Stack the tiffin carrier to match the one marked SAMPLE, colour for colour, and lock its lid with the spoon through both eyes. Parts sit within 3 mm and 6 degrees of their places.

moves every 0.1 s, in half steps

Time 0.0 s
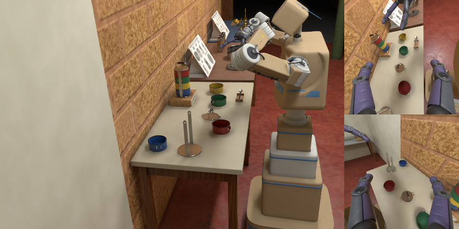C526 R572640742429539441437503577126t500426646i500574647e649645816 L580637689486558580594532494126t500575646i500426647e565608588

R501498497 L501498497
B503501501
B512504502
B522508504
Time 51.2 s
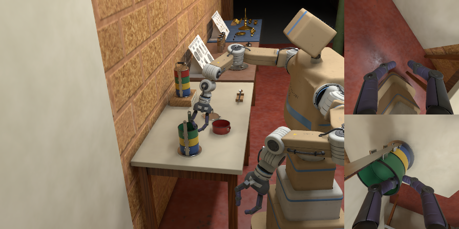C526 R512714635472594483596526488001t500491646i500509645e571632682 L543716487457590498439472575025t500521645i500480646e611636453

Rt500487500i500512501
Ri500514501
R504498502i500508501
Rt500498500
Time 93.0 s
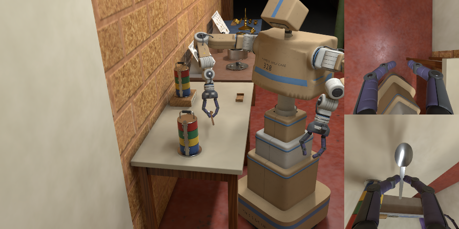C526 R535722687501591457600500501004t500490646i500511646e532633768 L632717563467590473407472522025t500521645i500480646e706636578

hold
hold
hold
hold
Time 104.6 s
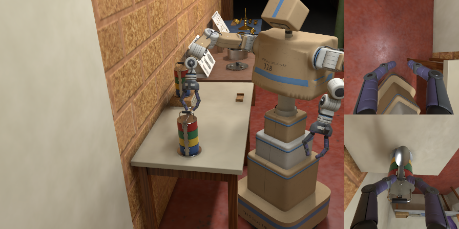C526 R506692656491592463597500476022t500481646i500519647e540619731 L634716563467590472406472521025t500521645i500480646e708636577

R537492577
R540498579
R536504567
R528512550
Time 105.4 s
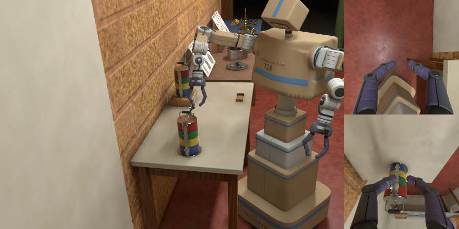C526 R515696674491592463597500476022t500481646i500519647e533619752 L634716563467590472406473521025t500521645i500480646e708636577

hold
hold
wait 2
R499498502
hold
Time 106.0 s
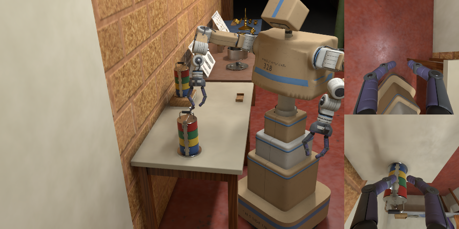C526 R515696674491592463597500476022t500481646i500519647e533619752 L634716563467590472406472521025t500521645i500480646e708636577

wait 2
R500498500
R499498494
R498498492
R498498492
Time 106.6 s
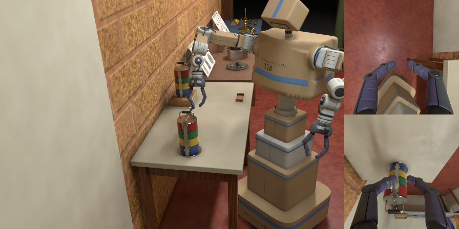C526 R514696672491592463597500476022t500481646i500519647e534619750 L634716563467590472406472521025t500521645i500480646e708636577

R498498492
R496498491
R496498491
R497498493
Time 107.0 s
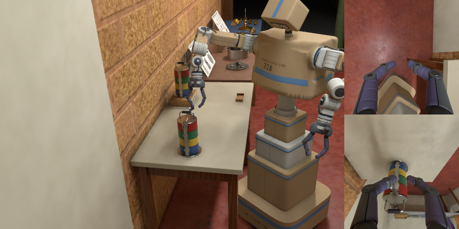C526 R513696670491593463597500476022t500481646i500519647e534620748 L634716563467590472406472521025t500521645i500480646e708636577

R498498492
R498496492
R498496492
R498498492
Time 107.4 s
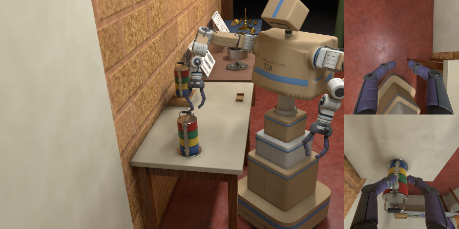C526 R513696668491593463597500476022t500481646i500519647e535620745 L634716563467590472406472521025t500521645i500480646e708636577

R496498491
R495496492
R497496493
R500498493
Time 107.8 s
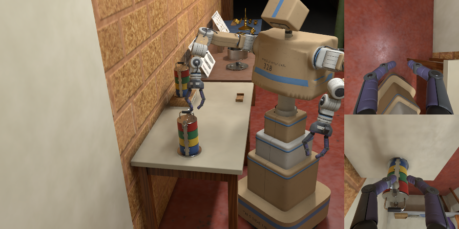C526 R512696665491593463597500476022t500481646i500519647e535620743 L634716563467590472406472521025t500521645i500480646e708636577

R500498496
hold
hold
R501488510t500495500i500505500
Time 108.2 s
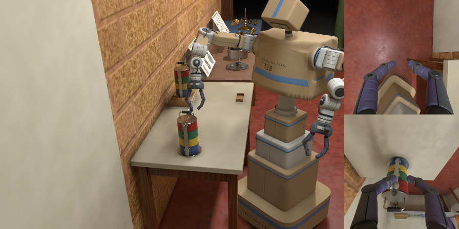C526 R512696664491593463597500476022t500480646i500519647e535620742 L634716563467590472406472521025t500521645i500480646e708636577

R506476518t500483500i500517500
R516464527t500477500i500523500
R528456534i500519500e503470533
R534450540e505466538
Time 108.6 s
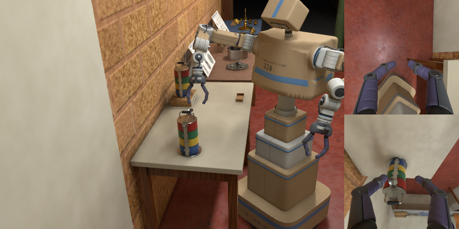C526 R516688670490592463597500476066t500458646i500540647e535616747 L634716563467590472406472521025t500521645i500480646e708636577

R539448543e505468541
R535454538
R529464530
R521472523
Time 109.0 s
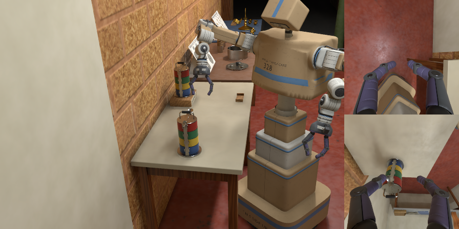C526 R522680676490592463597500476069t500457646i500543647e536610756 L634716563467590472406472521025t500521645i500480646e708636577

R514482516
R508488510
hold
hold
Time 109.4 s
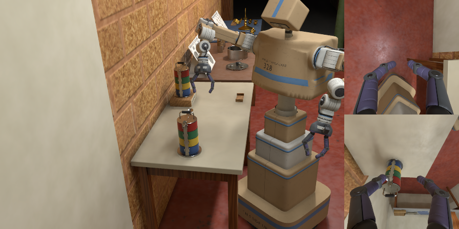C526 R523678678491592463597500476069t500457646i500543647e537609758 L634716563467590472406472521025t500521645i500480646e708636577

hold
hold
hold
hold
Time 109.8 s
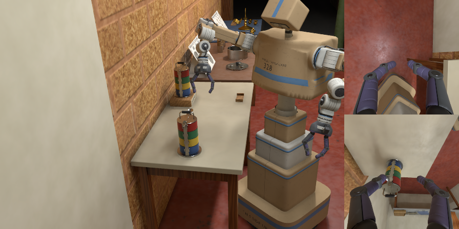C526 R523678678491592463597500476069t500457646i500543647e537609758 L634716563467590472406472521025t500521645i500480646e708636577

hold
hold
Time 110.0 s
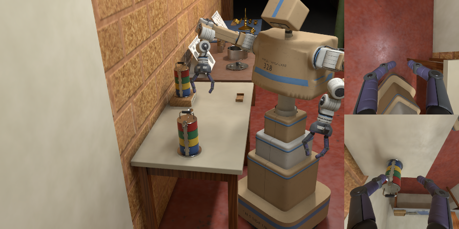C526 R523678678491592463597500476069t500457646i500543647e537609758 L634716563467590472406472521025t500521645i500480646e708636577

hold
hold
R501498503
done
